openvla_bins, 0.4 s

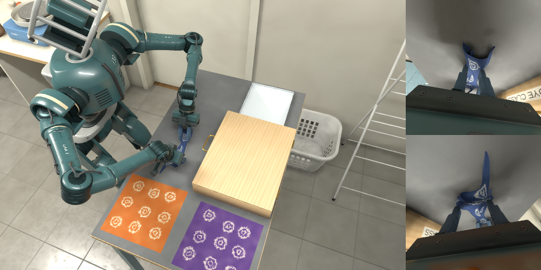R -111 94 1291, 23 18 96, -92 -29 27, 61. L -82 10 1348, -11 89 44, 94 23 -23, 25. Base. Camera 1091, -5 -61 -79

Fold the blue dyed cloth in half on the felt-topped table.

128 128 128 128 128 128 147 129 130 132 128 126 128 58 128 128 128
